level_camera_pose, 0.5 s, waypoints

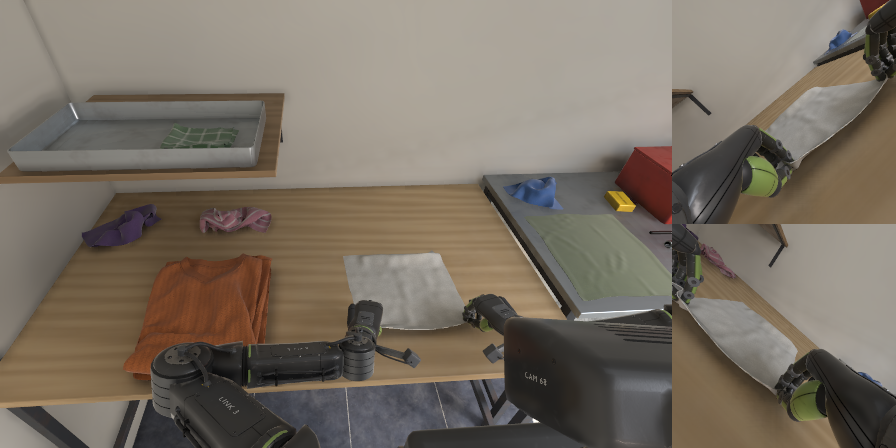R 344 750 521, -12 93 35, -28 -37 89, 0, tips 15 48 121, 21 56 126, 4 53 124, -12 49 122, -27 51 109. L 101 753 506, 11 93 35, -17 37 -91, 0, tips 17 -48 121, 25 -55 126, 4 -53 124, -13 -49 122, -28 -51 109. Base. Camera 777, 1 65 76, 100 -1 0
R586688380488593535472463589000t500500500i500500500m500500500r500500500l500500500 L525688376511593535483537409000t500500500i500500500m500500500r500500500l500500500 B500500500

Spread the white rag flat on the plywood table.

R586688378488593533472465589000t504521489i499484493m501493497 L526688374511593534483536408000t502480489i495518492m501505498
